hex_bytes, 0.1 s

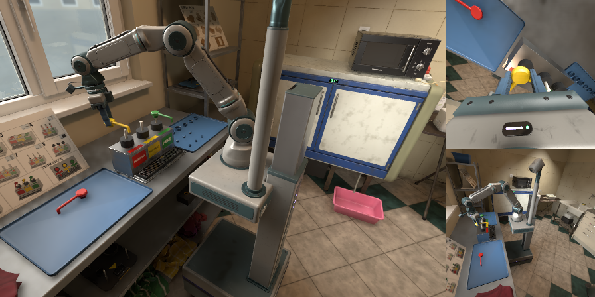R -440 421 866, 14 99 4, -23 0 97, 38. Base. Camera 1483, 2 52 85, 100 -5 0

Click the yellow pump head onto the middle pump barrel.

75A87C7CC80380581ABDD800800800
